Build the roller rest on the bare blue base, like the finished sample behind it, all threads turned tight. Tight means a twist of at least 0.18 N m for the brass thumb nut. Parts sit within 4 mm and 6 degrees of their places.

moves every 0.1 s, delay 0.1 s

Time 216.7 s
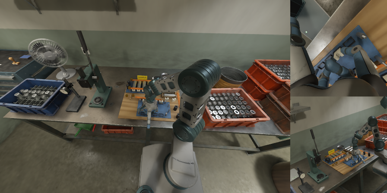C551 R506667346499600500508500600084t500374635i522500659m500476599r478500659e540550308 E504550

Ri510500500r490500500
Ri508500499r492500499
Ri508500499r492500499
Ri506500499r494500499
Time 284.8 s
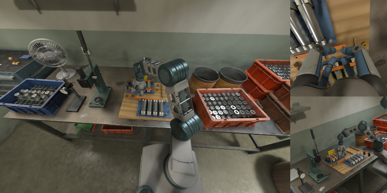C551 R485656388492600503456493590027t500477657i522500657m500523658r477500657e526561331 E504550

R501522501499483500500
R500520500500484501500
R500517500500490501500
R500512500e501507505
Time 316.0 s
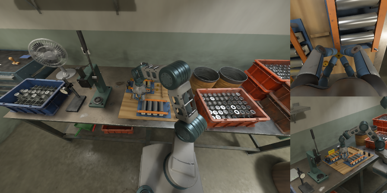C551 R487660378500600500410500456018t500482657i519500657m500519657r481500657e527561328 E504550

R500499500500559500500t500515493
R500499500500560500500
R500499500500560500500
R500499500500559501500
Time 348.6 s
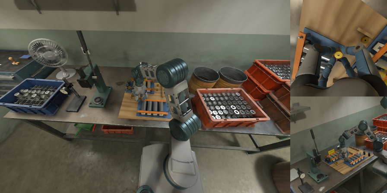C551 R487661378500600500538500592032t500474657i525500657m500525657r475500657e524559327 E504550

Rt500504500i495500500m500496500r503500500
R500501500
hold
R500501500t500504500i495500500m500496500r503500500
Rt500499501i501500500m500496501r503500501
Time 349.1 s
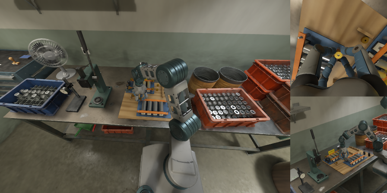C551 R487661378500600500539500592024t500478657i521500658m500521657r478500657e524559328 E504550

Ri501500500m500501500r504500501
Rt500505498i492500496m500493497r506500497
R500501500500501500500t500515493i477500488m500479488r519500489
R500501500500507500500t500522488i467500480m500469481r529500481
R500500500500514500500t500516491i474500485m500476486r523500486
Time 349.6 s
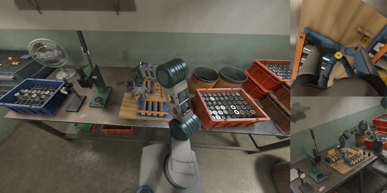C551 R487661378500600500539500592021t500479657i520500657m500519657r480500657e524559328 E504550

R500499499500517500500t500517491i473500484m500475485r524500485e503501500
R500499500500518500500t500518490i470500482m500472482r527500483
R501499500500518500500t500514493i476500486m500477486r523500487
R500499500500517500500t500516491i472500483m500474484r525500485
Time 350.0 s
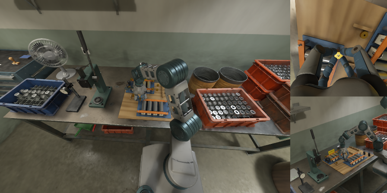C551 R487661378500600500562500579018t500481656i518500657m500518656r481500656e524560328 E504550

R501499500500514500500t500519490i470500481m500471481r528500482
R501499500500509500500t500521488i467500477m500468478r531500479
R501499500500505500500
hold
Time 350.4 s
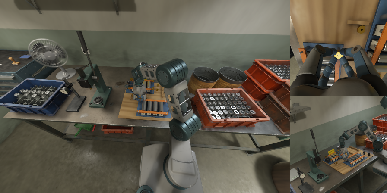C551 R487661378500600500573500568018t500481656i518500656m500518656r481500656e524559328 E504550

hold
R500498499t500516492i474500485m499475485r524500486
Rt500505498i491500496m500491496r509500496
Rt500499500i501500500m500501500r499500500
R501498500t500497500i503500500m500503500r497500500
hold
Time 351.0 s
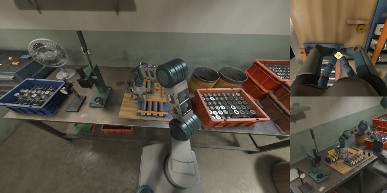C551 R487661378500600500574500567022t500479656i521500657m500520657r479500656e524559328 E504550

R500499500
Rt500498500i502500499m500502500r498500500
hold
Ri503500500m500503500r498500500
Rt500498501i503500501m500504501r497500501
Rt500498501i503500501r497500501
Rt500498501m500503501r497500501
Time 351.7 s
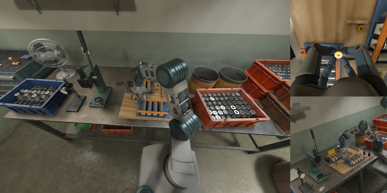C551 R487661378500600500575500567032t500475657i525500657m500525657r475500657e524559327 E504550

Rt500498501
Ri501500500
Rt500499500i501500500m500501500
R500498500t500501500m500499500
R499489502500495500500t500506498i493500498m500492497r507500498
R497480504501489500500t500503500i497500500m500497500r502500500
R492483509500479500500t500507497i489500496m500489496r511500496
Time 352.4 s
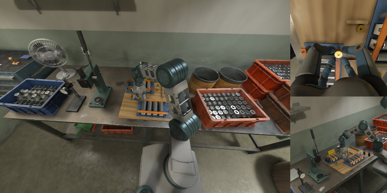C551 R487659378500600500573500568031t500475657i526500657m500525657r475500657e524559327 E504550

R487492513500471500500t500499501i502500501m500502501r498500501
R486499516500468500500i502500501r498500501
R487500515500467500500
R489500513500467500500
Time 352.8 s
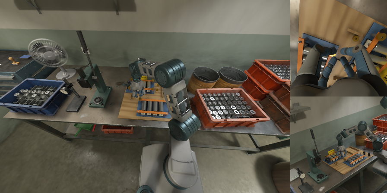C551 R482654384500600500537500593026t500477657i523500657m500522657r477500657e521562331 E504550

R489500513501467500500
R489500513501467500500
R489500513500467500500
R488501513500467500500
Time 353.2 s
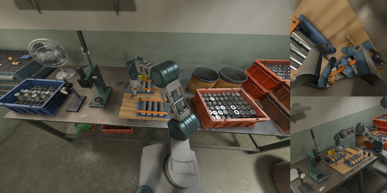C551 R477654390500600500488500599028t500477658i523500657m500524657r476500657e517566335 E504550

R488502513501467500500
R488504513501467500500
R489509513500468500500
R491518510500473500500
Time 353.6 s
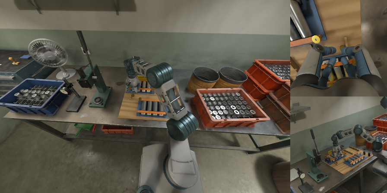C551 R472656395500600500443500582028t500477658i523500657m500524657r476500657e512572339 E504550

R495524506501479500500
R498518502501488500500
R500508501
R500502500
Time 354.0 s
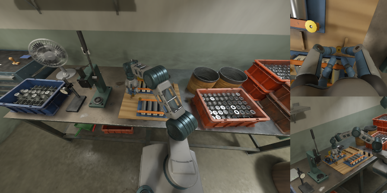C551 R470663397500600500424500565028t500477658i523500657m500524657r476500657e510576341 E504550

hold
hold
hold
hold
R500503500t500505500i496500500m500496500r504500500
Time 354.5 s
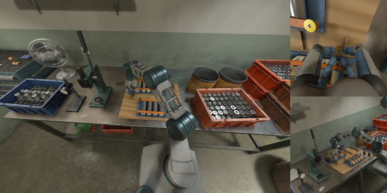C551 R470664397500600501424499565028t500477658i523500657m500524657r476500657e510576341 E504550

R500505500499500500500
R500507500t500505500i496500500
R500508500t500504500i496500500m500496500r504500500
R500508500t500503500i496500500m500496500r504500500
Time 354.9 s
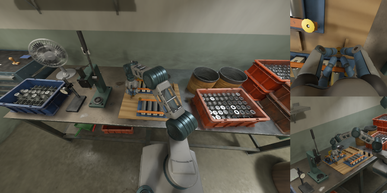C551 R470667397500600500424500565019t500482658i519500657m500520657r480500657e510577342 E504550

R500508500
R500507500t500506498i493500497m500493497r507500497
R500506500t500501500i499500500m500498500r502500500
R500505500
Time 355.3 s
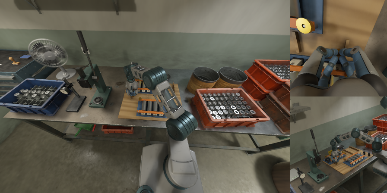C551 R470670397500600500424500565008t500487657i514500656m500514656r486500656e510578343 E504550

R500504500
R500502500i501500501m500501501r499500501
R501501499t500499500
R505501497
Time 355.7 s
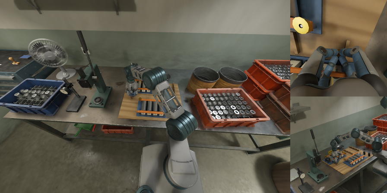C551 R470671397500600500424500565011t500485658i516500657m500515657r484500657e510579343 E504550

R508500494m500501501
R511501492
R511501491
R512501491m500498499
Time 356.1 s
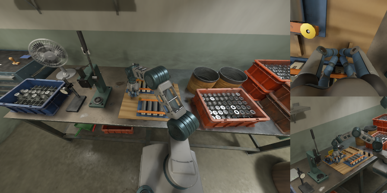C551 R474671395499600500424499565015t500484657i516500657m500518659r484500657e513576341 E504550

R511502492m500497499
R507502495m500496498
hold
R501502499m500495498
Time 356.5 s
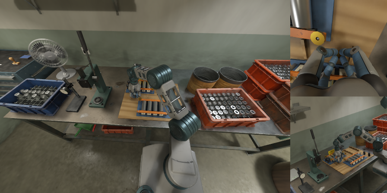C551 R476671393499600500424499565015t500484657i516500657m500518658r484500657e515574340 E504550

hold
R501501499m500495498
hold
hold
R498489498500494499500t500497500i503500500m500499499r498500500
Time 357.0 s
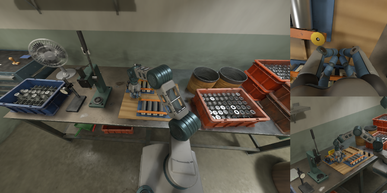C551 R477671392500600500424500565012t500484657i516500657m500515657r484500657e515574340 E504550

R495480496500489499500t500490500i511500500m500508499r491500500e503495492
R495484496500491500500t500491500i510500500m500511500r491500500
R499497498i507500500m500510501
R500502501
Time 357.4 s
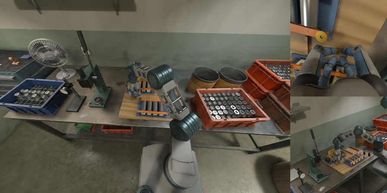C550 R475665391500600500417500556027t500476657i524500657m500522656r477500657e515572338 E504550

hold
R500500500
R500501500
hold
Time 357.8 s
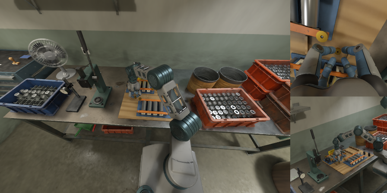C551 R475666391500600500417500556031t500475657i525500657m500525657r475500657e515573338 E504550

hold
hold
R502508502
R503516504
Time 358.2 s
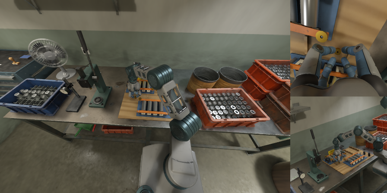C551 R475666391500600500417500556031t500475657i525500657m500525657r475500657e515573339 E504550

R502517503
R500512501
R500507499
hold
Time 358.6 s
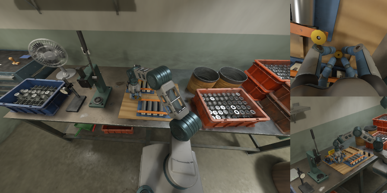C551 R476673392500600500417500556031t500475657i525500657m500525657r475500657e515575341 E504550

hold
hold
Rt500505500i495500500m500496500r505500500
hold
Rt500505500i495500500m500496500r505500500
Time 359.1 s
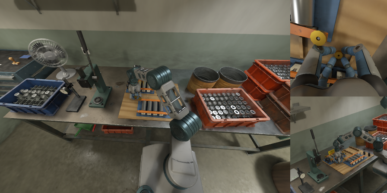C551 R476673392500600500417500556025t500478658i523500658m500523657r478500658e515576341 E504550

Rt500505500i495500500m500496500r505500500
Rt500505500i495500500m500496500r503500500
Rt500501499i498500499m500499499r502500499
Rt500506496i490500495m500491495r510500495
Rt500511493i482500490m500482490r519500490
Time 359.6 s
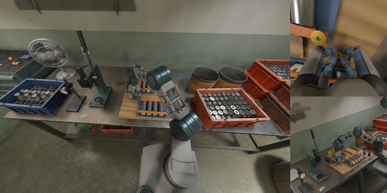C551 R476673392500600500417500556021t500481657i520500658m500521657r480500658e515576341 E504550

R500498500501499500500t500515492i478500487m500478488r523500487
R500486500501496500500
R500473498500491500500
R502465491500477500500
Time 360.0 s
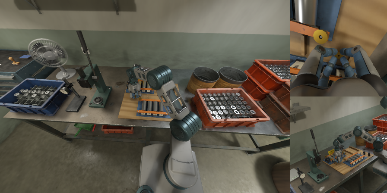C551 R476669392500600501415500553018t500482656i518500657m500519656r481500657e515574340 E504550

R504464483500464500500
R506472475500458500500
R506483471499456499500
R506492470499456499500
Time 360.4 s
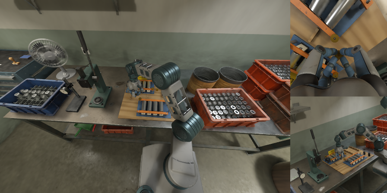C551 R478656384500600501400499504018t500482656i518500657m500519656r481500657e520566333 E504550

R507496469499456500500
R507497469500456500500
R507496470500456500500
R506496469500456499500
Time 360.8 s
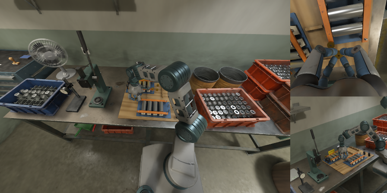C551 R481654369500600501424500436018t500482656i518500657m500519656r481500657e527559322 E504550

R507496468500456499500
R507496466499456499500
R507497465499457500500
R507503467499463500500
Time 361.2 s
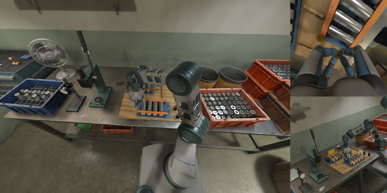C551 R484653355500600500478500402018t500482656i518500657m500519656r481500657e533555314 E504550

R506509473500471500500
R503509485500484500500
R501505495
R501502500
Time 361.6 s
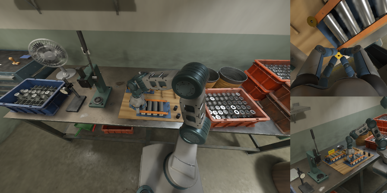C551 R485656348500600501505501400018t500482656i518500657m500519656r481500657e536554310 E504550

R500502500t500513494
R500501500
hold
hold
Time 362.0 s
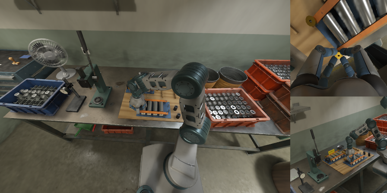C551 R485656348500600500505500400018t500482657i518500657m500519656r481500657e535554311 E504550

R500500501500500499500
R499501501
R499503501
R500504500
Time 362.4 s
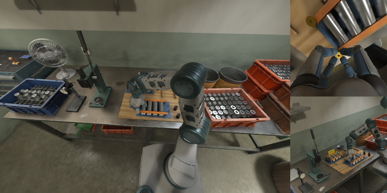C551 R485657348501600500505500400018t500482657i518500657m500519656r481500657e535554311 E504550

R500505500
R500506500
R500505500
R500503500
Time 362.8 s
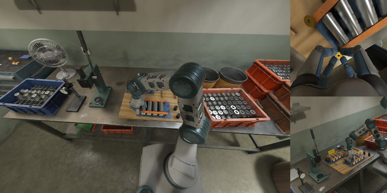C551 R485659348501600500505500400018t500482657i518500657m500519656r481500657e534555312 E504550

R500502500
hold
hold
hold
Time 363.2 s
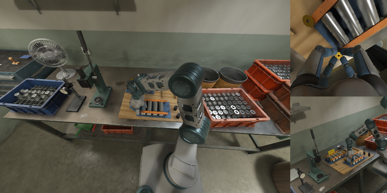C551 R485660348501600500505500400018t500482657i519500657m500519656r481500657e533555312 E504550

R500499500500508500500
R500499499500519501500e503502499
R500499499500535501500
R500499499500549500500
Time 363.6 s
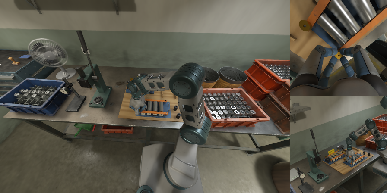C551 R485660348500600500477500403018t500482657i519500657m500519656r481500657e534555312 E504550

R500499500500555500500
R500499500500557500500
R500499500500557500500
R500499500500557500500
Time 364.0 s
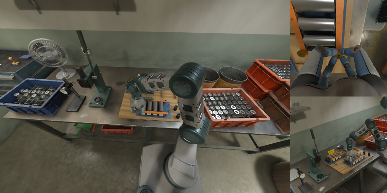C551 R485660348500600500418500442018t500482657i519500657m500519656r481500657e533555312 E504550

R500499500500557500500
R500499500500557500500
R500499500500557500500e502502500
R500499500500557501500
